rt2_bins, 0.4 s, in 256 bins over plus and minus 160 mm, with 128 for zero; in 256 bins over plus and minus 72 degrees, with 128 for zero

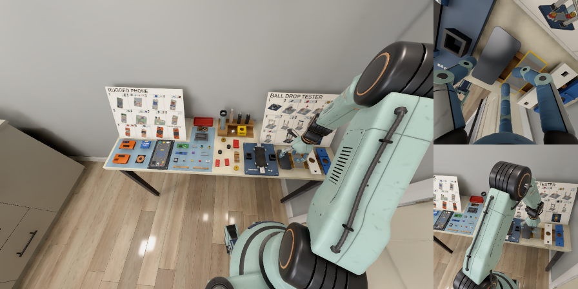R 370 -251 57, -1 0 -100, -10 -99 0, 55, tips 0 -63 147, 19 10 147, -19 10 147. Base. Camera 42 202 744, 54 -6 -84, -11 -99 0

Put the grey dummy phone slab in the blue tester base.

0 128 129 126 128 128 125 157 128 128 128 128 128 128 128 128 128 128 128 128
